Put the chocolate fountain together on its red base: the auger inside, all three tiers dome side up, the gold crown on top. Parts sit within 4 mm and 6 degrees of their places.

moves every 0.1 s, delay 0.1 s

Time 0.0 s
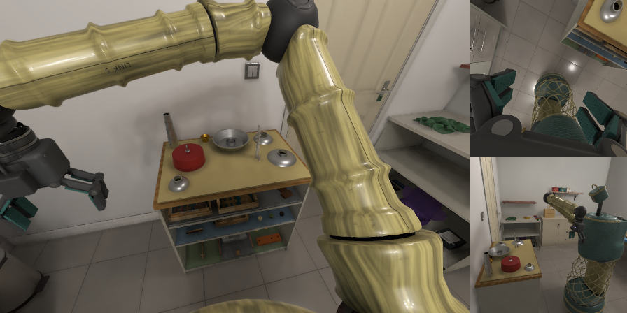C538 R418580301500600500593500538112e526509354

hold
B500500505
B500500516
B500500532
R498500499 B500500547
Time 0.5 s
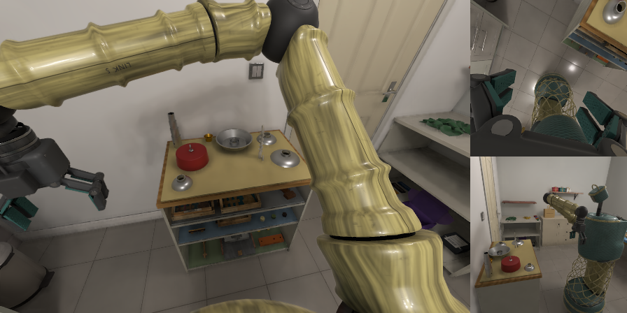C538 R418580301499600500593501538112e525509354

B500500558
R499500499 B500500565
R500500499 B500500569
B500500568
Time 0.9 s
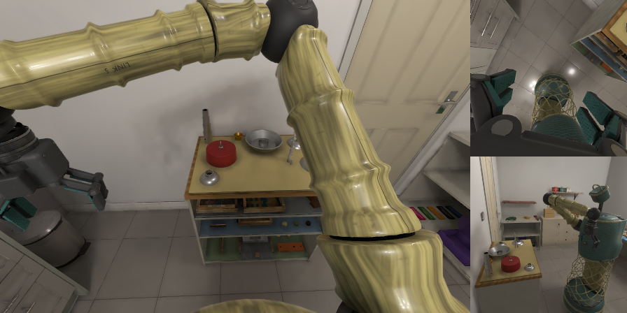C538 R418580301500600500593500538112e525509354

B500500562
B500500554
B500500544
B500500529
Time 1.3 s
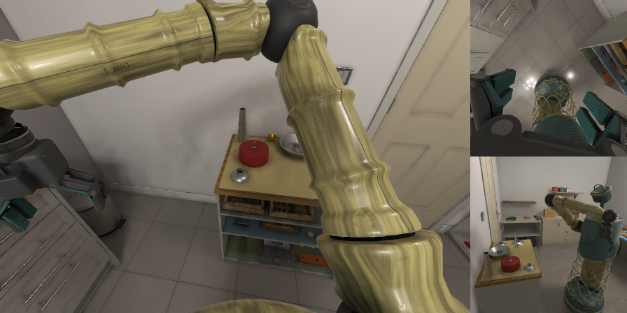C538 R418580301500600501593500538112e525509354

B500500512
R502499501
hold
hold
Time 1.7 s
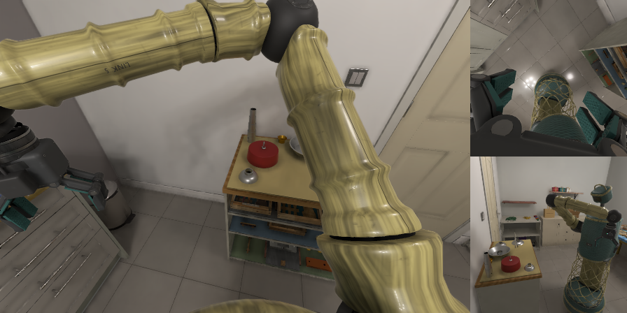C538 R418580301499600500593500538112e525509354

hold
hold
hold
hold
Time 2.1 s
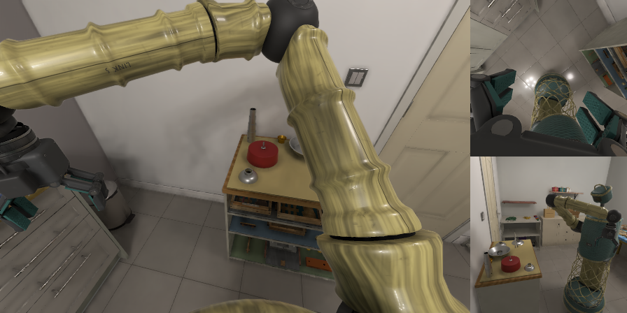C538 R418580301500600500593500538112e526509354

hold
R507502505500502500468
R515504512500504500500
R522506519500506500500
R528508524500507500500
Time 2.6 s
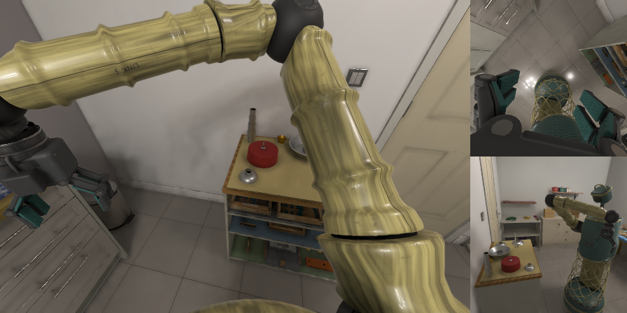C538 R423581305499600500594500534085e533510356

R535510529500509500500
R540510532500510500500
R542511534500511500500
R541511534500511499500
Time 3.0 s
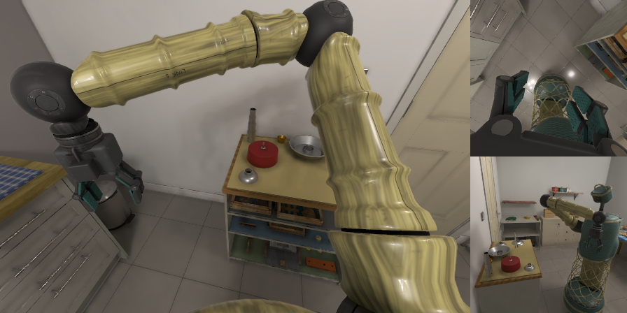C538 R438585318499600500598501520080e553514361

R540512534500511499500
R540511534500510499500
R542511535500511499500
R541511534500511500500
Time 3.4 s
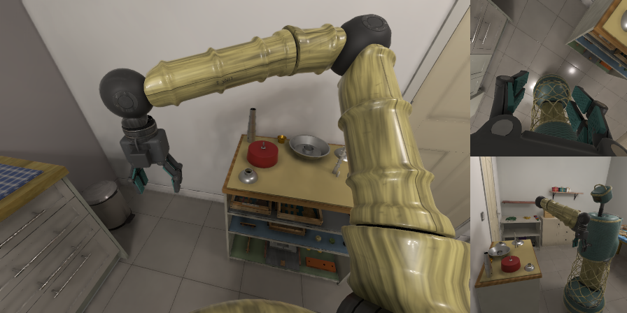C538 R459591336499600500600501501080e576520362

R540511533501511500500
R541512534501511499500
R541512534500510499500
R540511534500510499500
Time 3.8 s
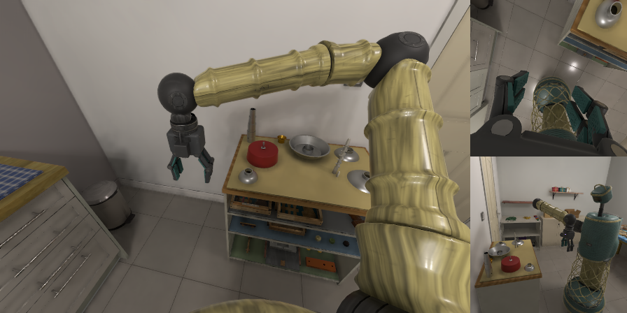C538 R477597351499600500599501485080e597528359

R540511535501511499500
R541511534501511499500
R541511534500511500500e539522488
R540511535500511500500e536523488
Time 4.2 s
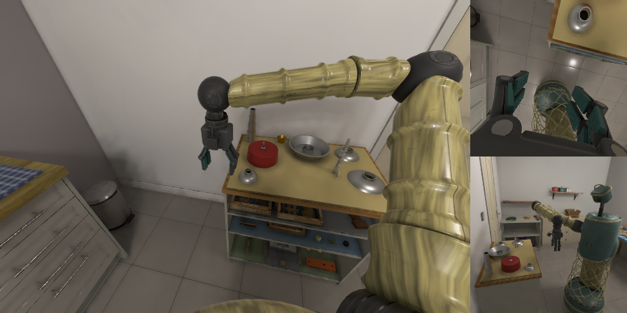C538 R495602366499600500595501469080e615537355

R540512535501511499500e532519487
R540512534501510499500e530520487
R540510534501510499500
R541511535501511499500
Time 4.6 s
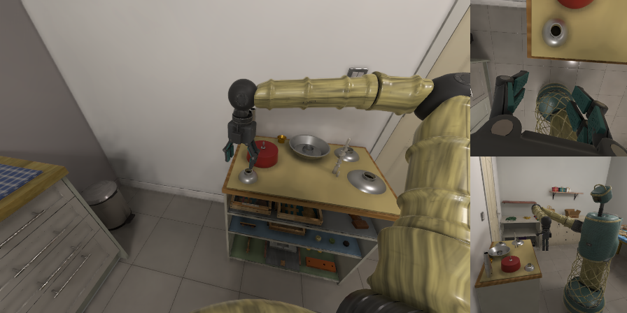C538 R513607382500600500589500454080e629546349

R540512535500511500500
R540512535500511500500
R540511535501511499500
R540511535501511499500
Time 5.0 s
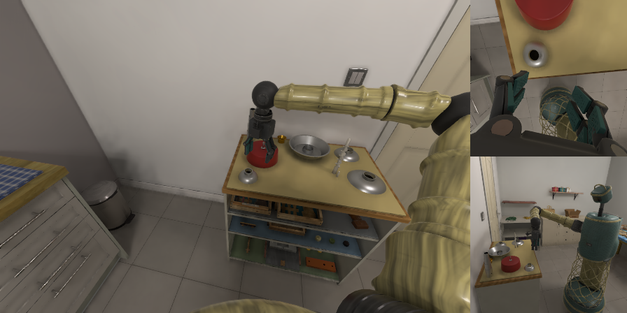C538 R531613397499600500579500439080e638553343

R540511534501511499500
R540511534501511499500
R540511535501511499500
R540511535500511500500e508512495
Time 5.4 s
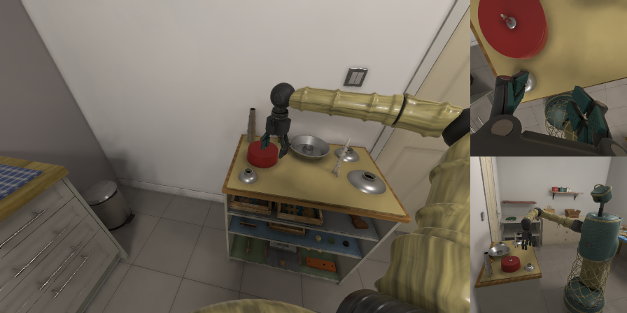C538 R547617411500600500570500428080e644558339

R540511536501511500500e506513497
R541511536501510499500
R540511535501510499500
R539510535501511499500
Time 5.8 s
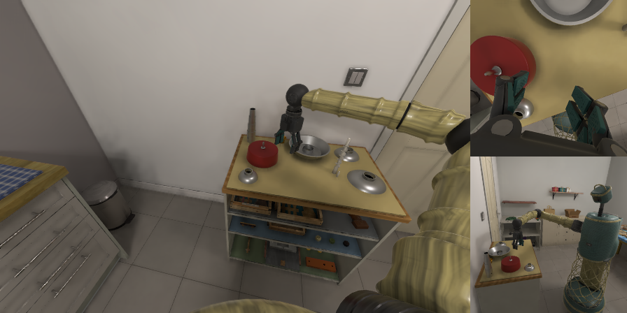C538 R565623426499600499557500418080e646562338

R540510535501511499500
R540510535501511499500
R540510535501511499500
R539510535501511499500
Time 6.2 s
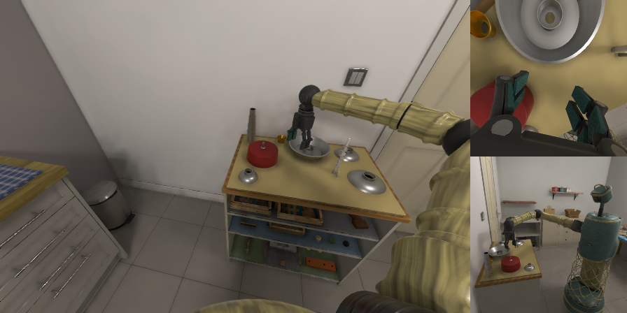C538 R586628444500600499540499409080e644563339

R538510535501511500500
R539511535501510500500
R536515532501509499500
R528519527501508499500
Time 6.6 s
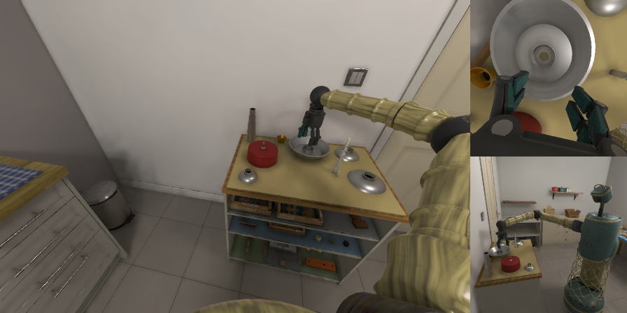C538 R601633457499600499528499404080e639564345

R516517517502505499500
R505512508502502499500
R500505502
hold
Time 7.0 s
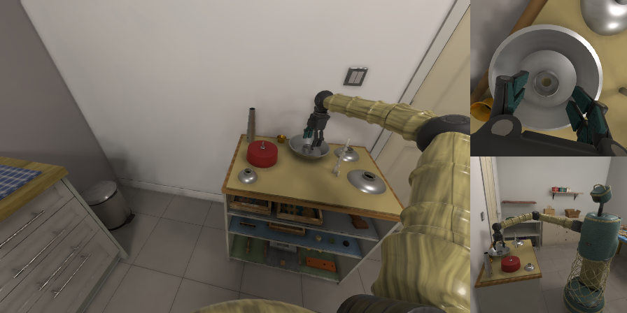C538 R607641463499600500521500402080e635566347

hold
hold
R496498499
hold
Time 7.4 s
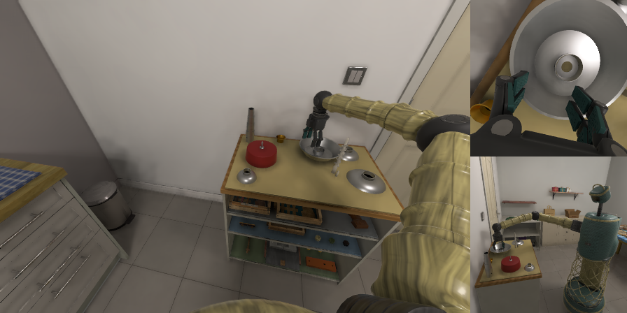C538 R605641462500600500521500402080e634566346

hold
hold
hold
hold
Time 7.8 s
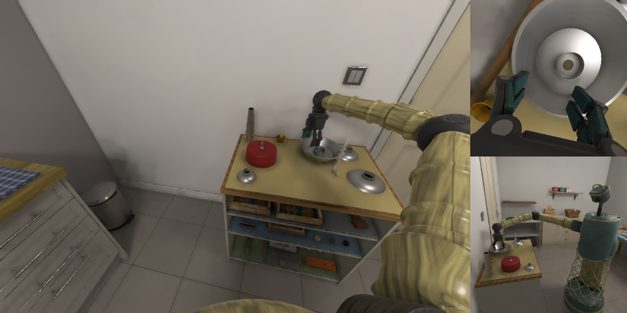C538 R604641462500600500521500402080e634565346

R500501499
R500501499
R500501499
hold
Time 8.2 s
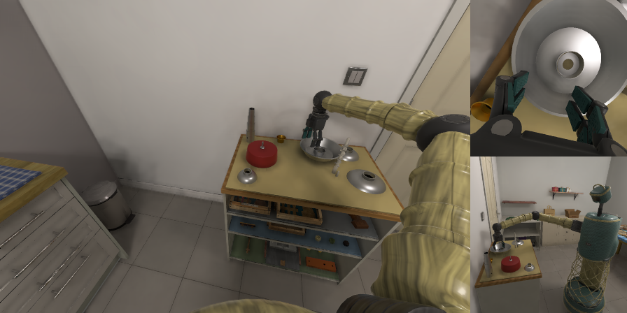C538 R606641463500600500521500402080e635566347

hold
R507501498
R514501495
R525501491
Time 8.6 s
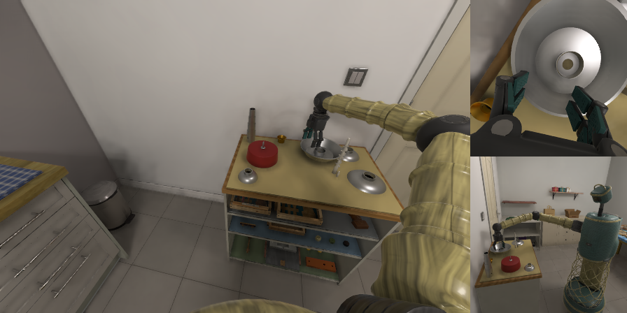C538 R609641462500600500521500402080e639566346

R532501488
R527500489
R516499493
R506499496
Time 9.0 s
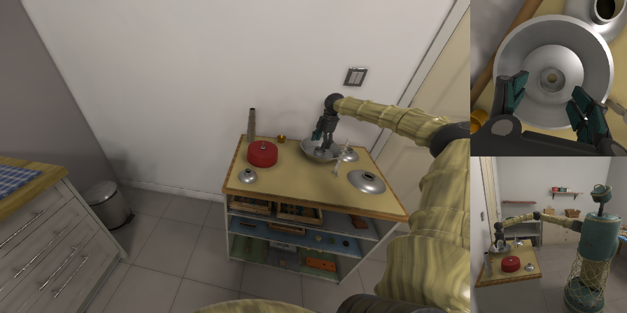C538 R620642458499600500521500402080e643568340

R499498498
hold
hold
hold
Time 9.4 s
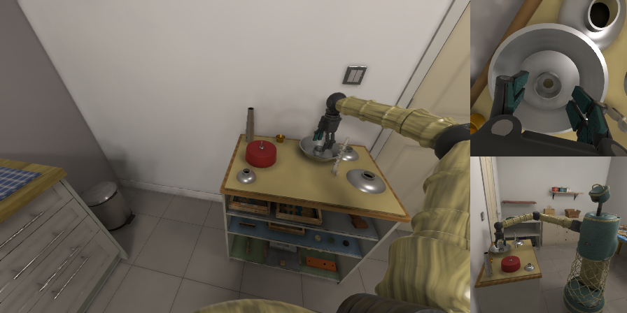C538 R618642456499600500521500402080e640568338

hold
hold
hold
hold
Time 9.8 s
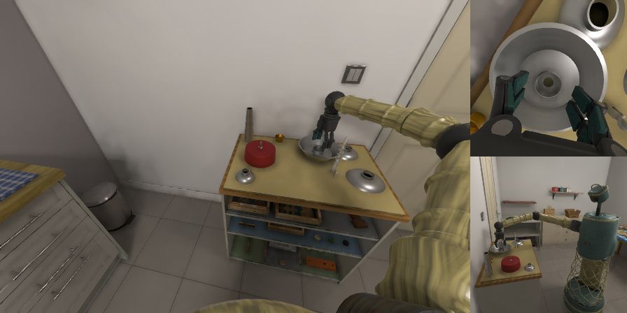C539 R616642456500600500521500402080e639567337

hold
R498500499
hold
R499501499
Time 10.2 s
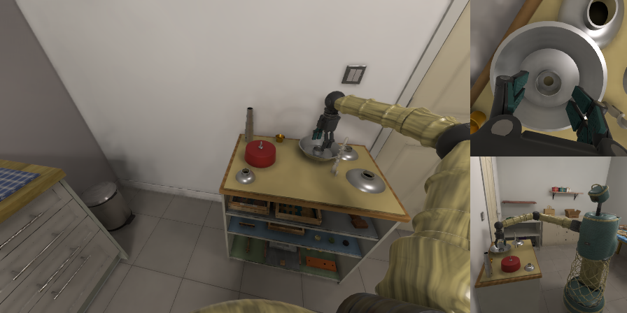C538 R616641456500600500521500402080e640567338

hold
hold
hold
R501507499
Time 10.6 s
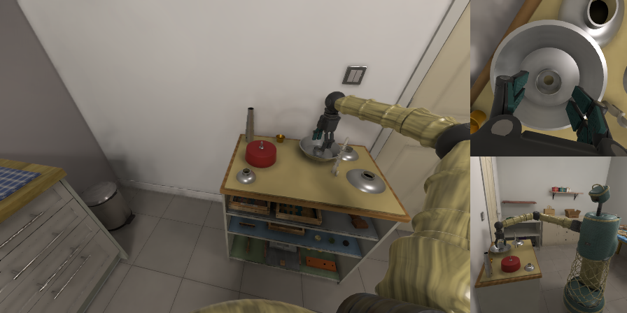C538 R617641456500600500521500402080e641567338

R501514499
R501523499
R500529500
R500526500
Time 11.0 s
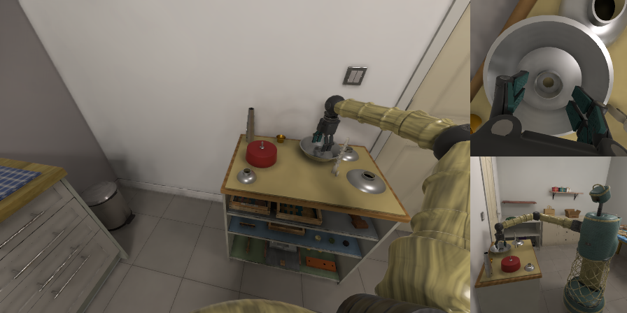C538 R619648457500600500521500402080e642570340

R500517499
R500508499
R500502499
hold
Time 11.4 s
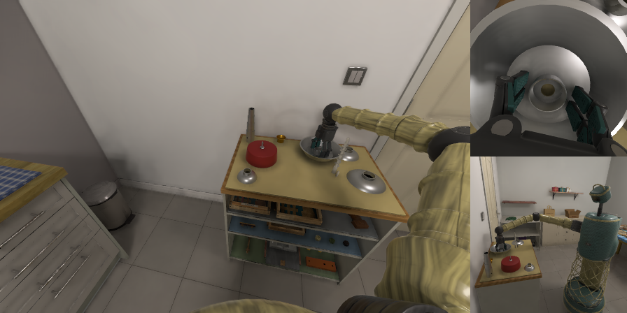C538 R619655457500600500521500402080e641571341

R499499499500500500470
R498498499
hold
hold
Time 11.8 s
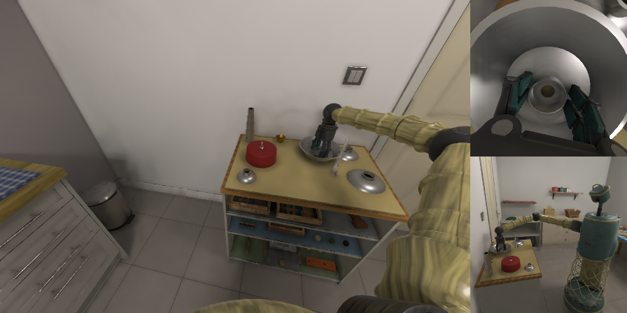C538 R618655457500600500521500402059e640571340

hold
hold
hold
hold
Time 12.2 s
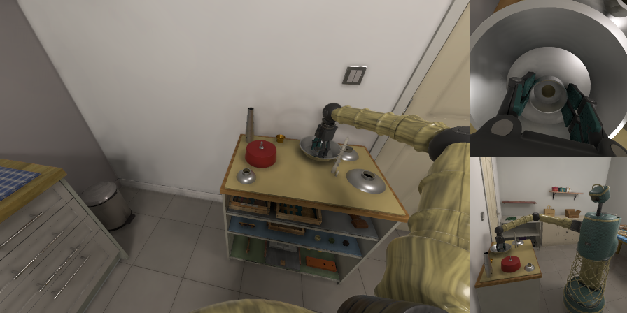C538 R618655456500600500521500402059e640571340

hold
R498498499
hold
hold
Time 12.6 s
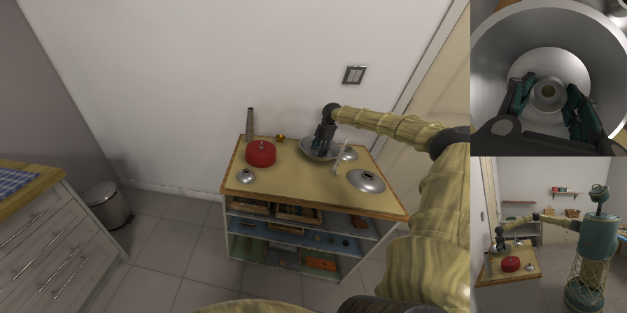C538 R617655456500600500521500402059e639571339

hold
R498493498
R496487498
R487480497
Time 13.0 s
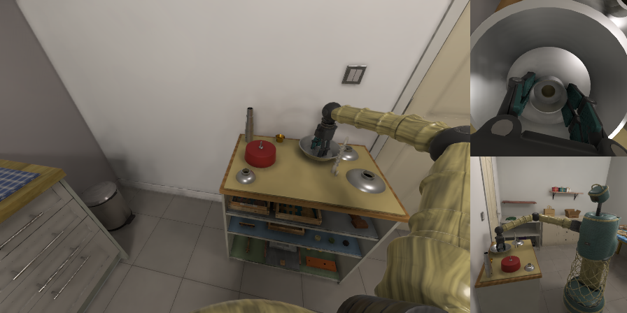C538 R616653456500600500521500402059e639570338

R475475496e497500504
R462473494
R454476493
R451477493
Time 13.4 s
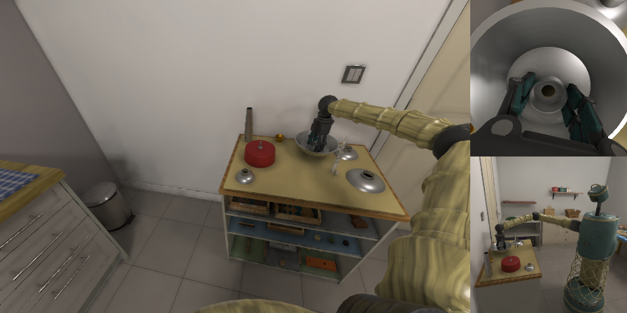C539 R603644454500600501521501402059e636567338

R451477493
R451479493
R451479493
R453480493
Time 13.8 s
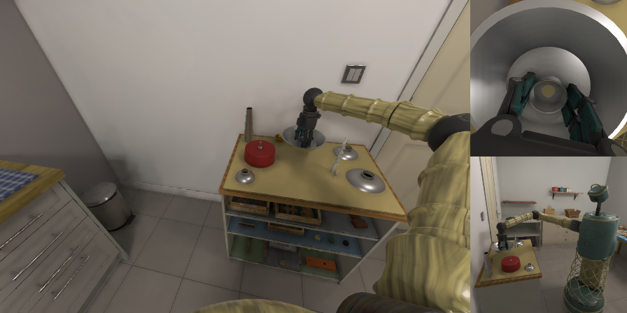C539 R583634451500600501521500402059e632561343

R454480494
R455481495
R456481495
R456481495
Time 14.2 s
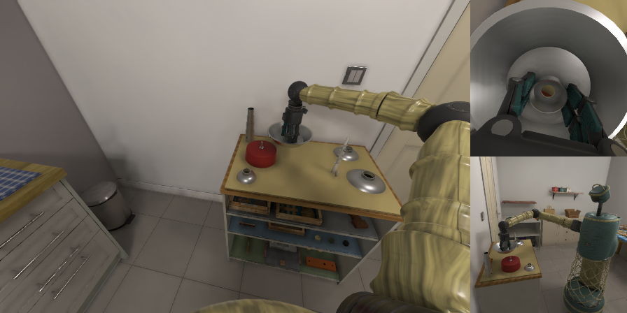C538 R563624449501600500521500402059e629556349

R458482495e483494512
R458487495
R459494496
R463502496
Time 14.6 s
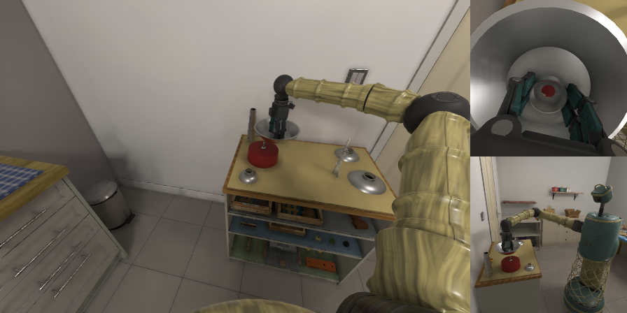C538 R548618448500600500521500402059e622552355

R470508495500500500500
R483512496
R494511498
R501507500
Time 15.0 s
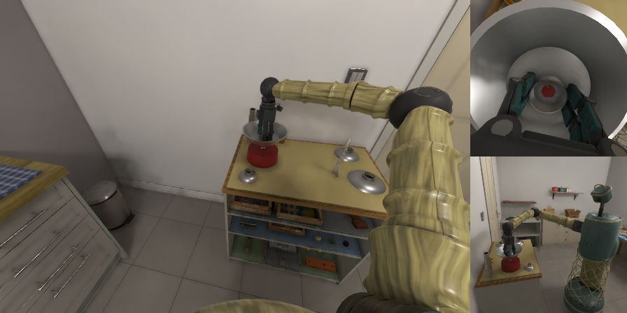C538 R538622447500600500521500402059e619553358

R501502500
hold
hold
hold
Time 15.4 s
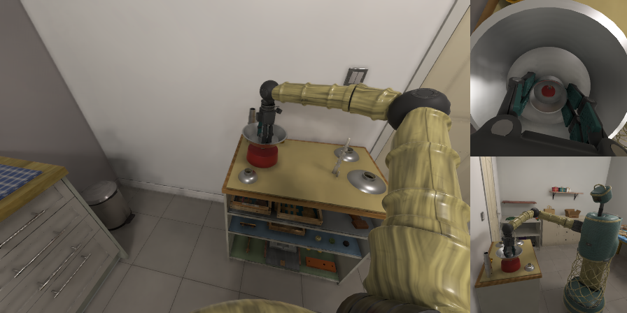C538 R537624447500600500521500402059e618553358

hold
hold
hold
R500497499
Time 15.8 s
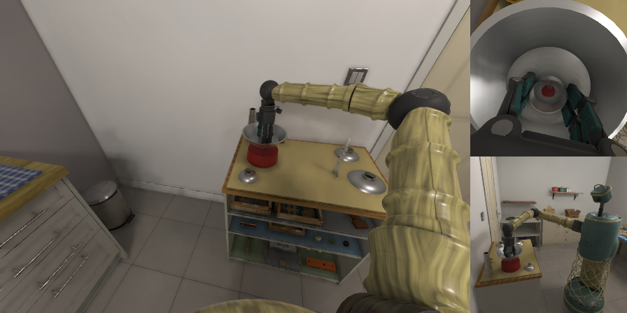C538 R537624447500600500521500402059e618553358

hold
hold
R500498499
hold
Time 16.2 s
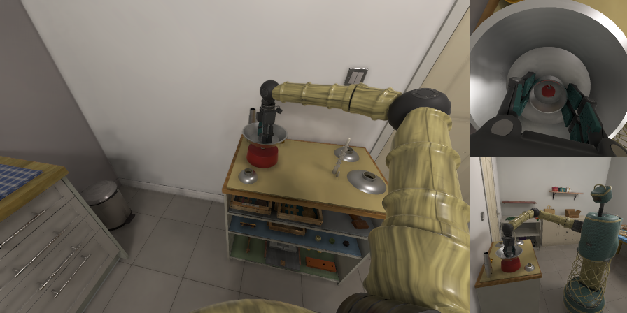C538 R538624447500600500521500402059e618553358

hold
R500503499
R500509499
R500518499
R500523498
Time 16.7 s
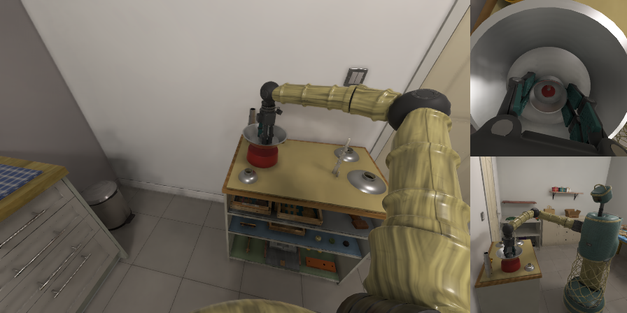C538 R538627447500600500521500402059e618554358

R500520498
R500513499
R500509499
R499506499
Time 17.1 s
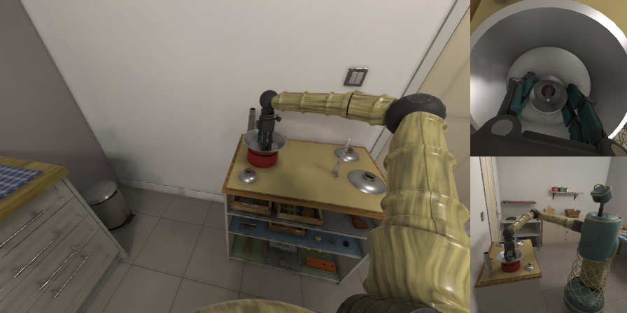C538 R538636446500600500521500402059e619557359

hold
R500501499500500500521
hold
hold
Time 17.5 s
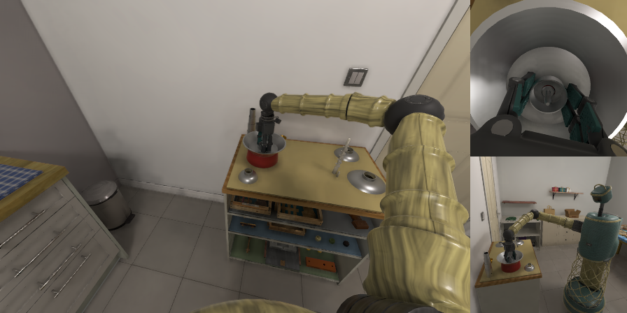C538 R538637446500600500521500402065e619558359

hold
R499499500
hold
hold
hold
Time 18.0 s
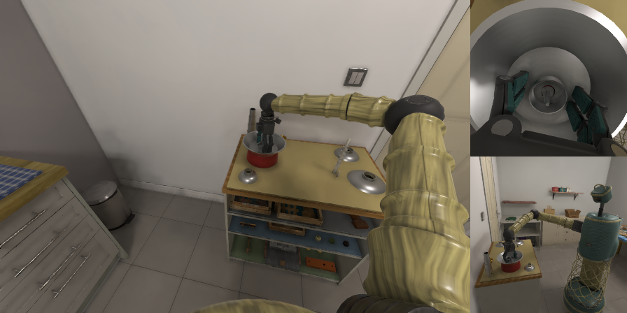C538 R538637446500600500521500402080e619557359

R500493500
R501485499
R506473497
R514466493
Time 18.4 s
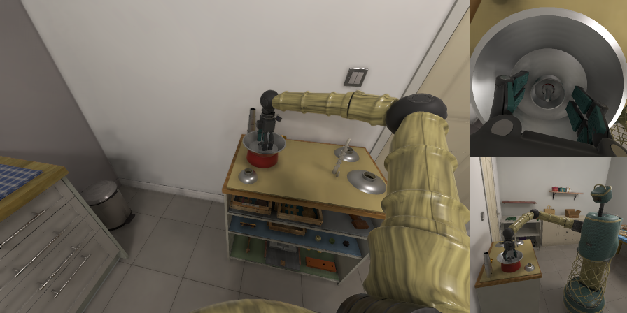C538 R540631446500600500521500402080e620555358

R527465489
R538470486
R544475484
R547479483499500500468
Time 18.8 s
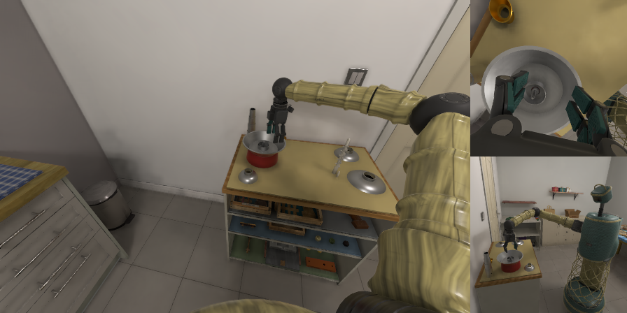C538 R555618441499600501521501402080e632554348

R548482482
R548483482e532513472
R548484482e530514472
R549484482e528515472
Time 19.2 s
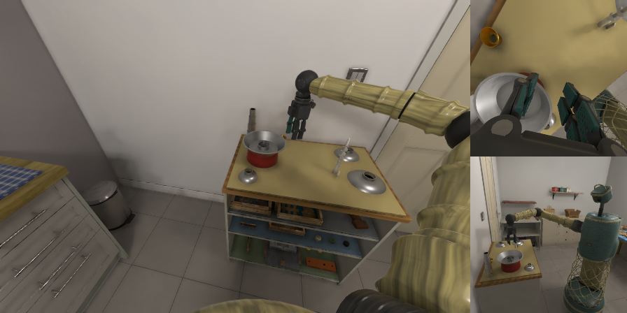C538 R576610433499600500521500402048e647559335

R547484483
R547484483
R548484483
R549484482500500499500
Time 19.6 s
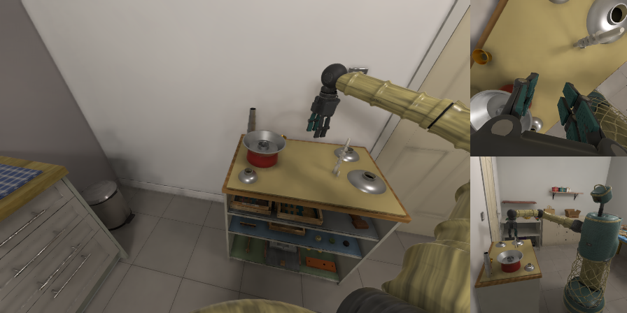C538 R598603426499600500521500402048e658566323

R548484482
R547486483
R543492485
R535498487
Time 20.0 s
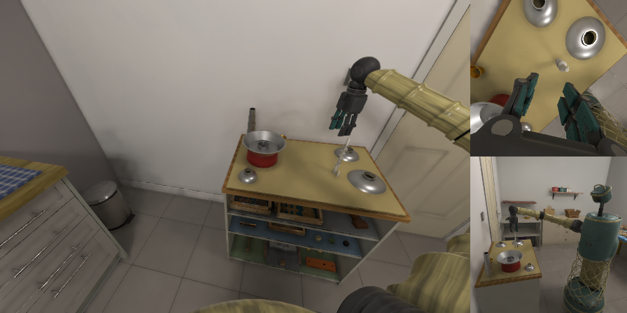C538 R618598418499600500521501402048e665575313

R522504491
R508508495
R499505497
hold
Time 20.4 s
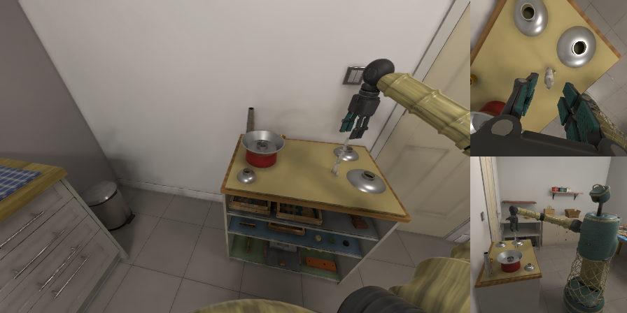C538 R622601415499600500521500402048e663579308

R494497498
hold
hold
hold
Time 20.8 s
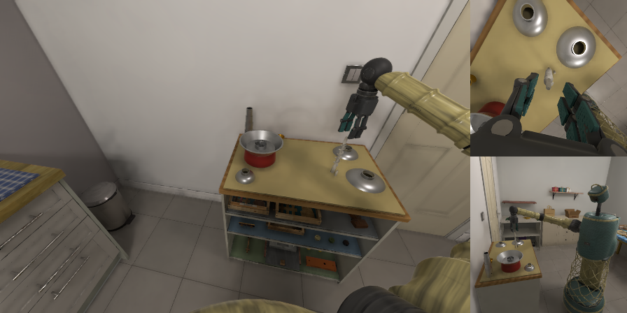C539 R619601414500600500521500402048e661578307

hold
R496499499
R495500499
hold
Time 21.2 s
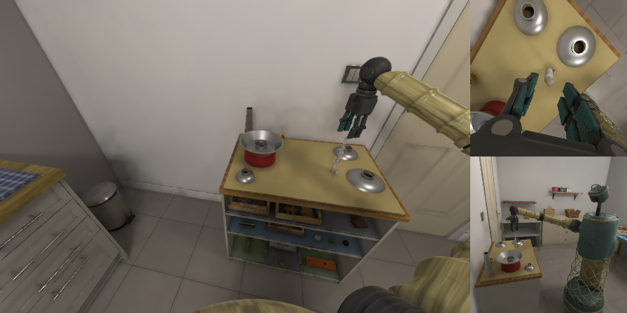C538 R619600414500600500521500402048e661578308

hold
hold
R501501500
hold
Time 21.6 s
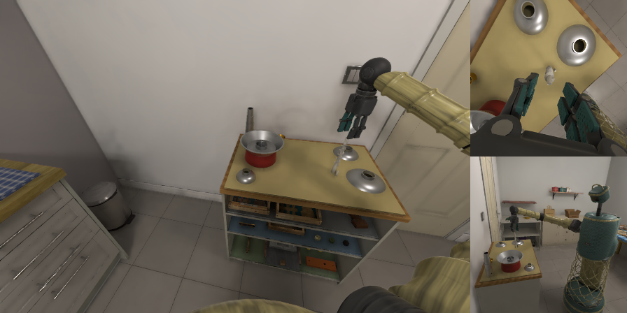C538 R620600414500600500521500402048e663578308

hold
hold
hold
hold
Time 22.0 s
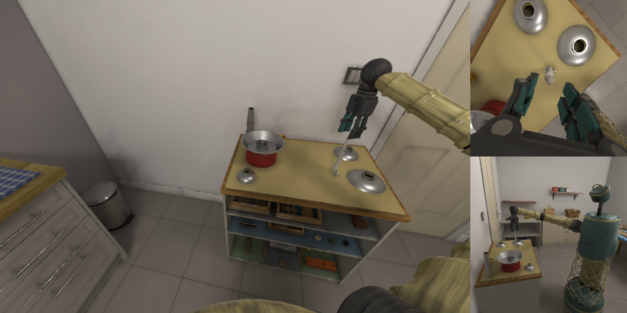C538 R621600415500600500521500402048e664578309

R502505500
R504510501
R505518501
R504525500
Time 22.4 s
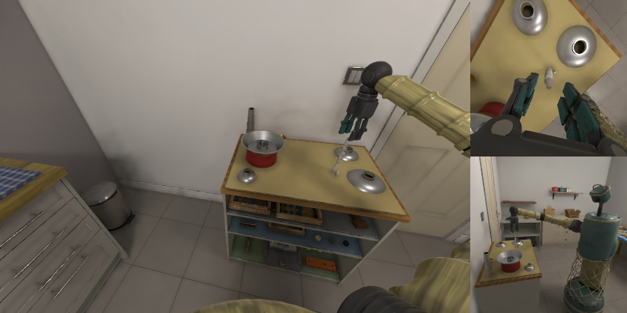C538 R623604416500600500521500402048e665579308

R502530499
R500531499
R499530499
R499528499
